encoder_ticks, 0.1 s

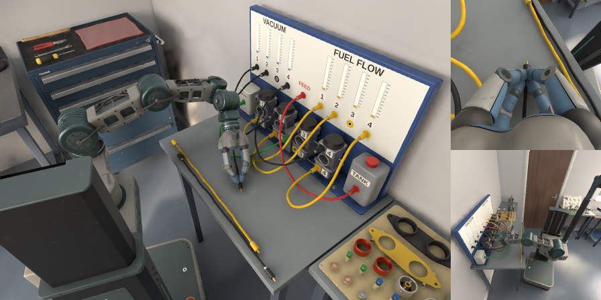R joints -6 87 70 45 79 45 170, 38 -448 41, -72 7 -70, 56 66 -51, 4, tips 0 -8 159, 11 0 159, 0 15 157, -14 0 157. Torso joints 548. Base. Camera -591 -283 800, 70 -14 -70, -26 -96 -7
1978,3043,2845,2558,2951,2559,3981,4,0,-8,159,11,0,159,0,15,157,-14,0,157,548,0,0,2048

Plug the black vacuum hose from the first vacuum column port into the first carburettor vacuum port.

2004,3015,2792,2579,2988,2566,3934,0,0,2,155,-2,0,152,0,7,153,-6,0,154,549,0,0,2048
